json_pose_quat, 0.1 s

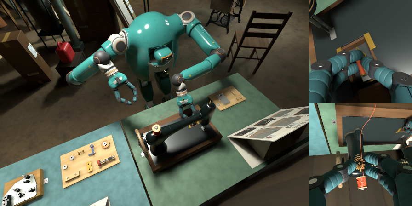R 428 -312 267, 66 24 -71, -21 97 13, 12, tips 0 -15 145, 12 14 146, -12 14 146. L 557 -34 75, 67 0 -74, -39 -85 -35, 0, tips 0 9 145, 12 -4 146, -12 -8 147. Base. Camera 908 -378 867, -56 21 -80, 43 90 -6
{"right": {"position": [0.428, -0.312, 0.267], "rotation": [0.367, -0.073, 0.922, 0.100], "gripper": 0.012, "thumb": [0.000, -0.015, 0.145], "index": [0.012, 0.014, 0.146], "middle": [-0.012, 0.014, 0.146]}, "left": {"position": [0.557, -0.034, 0.075], "rotation": [0.098, -0.898, 0.257, -0.344], "gripper": 0.000, "thumb": [0.000, 0.009, 0.145], "index": [0.012, -0.004, 0.146], "middle": [-0.012, -0.008, 0.147]}, "base": [0.000, 0.000, 0.000]}

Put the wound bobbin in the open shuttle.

{"right": {"index": [0.012, 0.014, 0.147], "middle": [-0.012, 0.014, 0.147]}, "left": {"position": [0.557, -0.034, 0.073], "thumb": [0.000, 0.006, 0.144], "middle": [-0.012, -0.005, 0.146]}}
